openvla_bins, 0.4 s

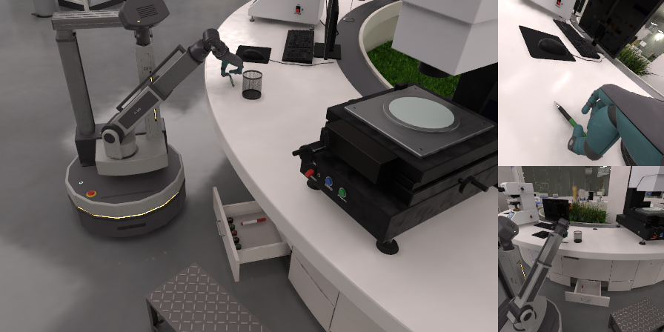R -78 -402 1872, -10 71 70, 88 -26 39, 9, tips 17 28 105, 18 67 105, 7 36 87, -8 31 78, -18 32 71. Camera 1632, 4 -80 -60

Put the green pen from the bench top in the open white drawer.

128 134 132 128 130 130 28 128 128 128 128 128 128 128 128 128 128 128 128 128 128 128
